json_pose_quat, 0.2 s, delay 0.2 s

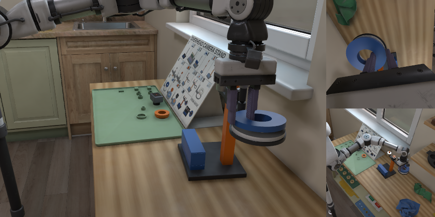R 821 -223 232, 1 -9 -100, -100 -8 0, 29. Base. Camera 630 -788 492, 5 92 -39, 100 -5 1
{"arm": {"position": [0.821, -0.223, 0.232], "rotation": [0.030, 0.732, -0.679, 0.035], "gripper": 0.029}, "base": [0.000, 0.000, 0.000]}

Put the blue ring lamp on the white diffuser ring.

{"arm": {"position": [0.822, -0.225, 0.227], "rotation": [0.001, 0.733, -0.680, 0.005], "gripper": 0.000}}
